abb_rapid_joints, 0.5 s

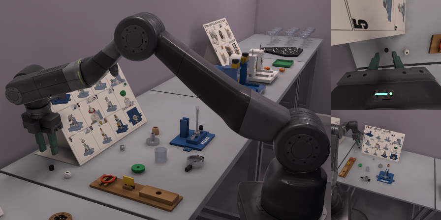R joints 11 66 41 -8 75 107, 726 -230 71, -6 -12 -99, -90 44 0, 37. Torso joints 455. Base. Camera 350 811 578, 2 -94 -34, -100 -2 0
MoveAbsJ [11.4,65.8,41.0,-7.9,75.4,106.6], vmax, fine, tool0;
g_MoveTo 36.8;
Set_torso [455.0];
Set_base [0.0,0.0,0.0];

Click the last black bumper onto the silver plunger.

MoveAbsJ [11.4,67.6,41.9,-8.0,72.4,106.9], vmax, fine, tool0;
Set_base [-0.2,0.1,0.0];
